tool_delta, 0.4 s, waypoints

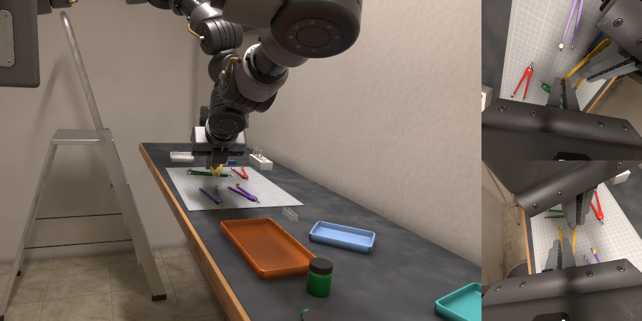R -56 196 866, -17 67 72, 97 0 24, 5. L -33 188 914, 0 100 0, -87 0 -50, 7. Base. Camera 257, 1 21 98, 100 -6 0

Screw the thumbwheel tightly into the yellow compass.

R500500500500500500495 L500500500500501500515 B500500500
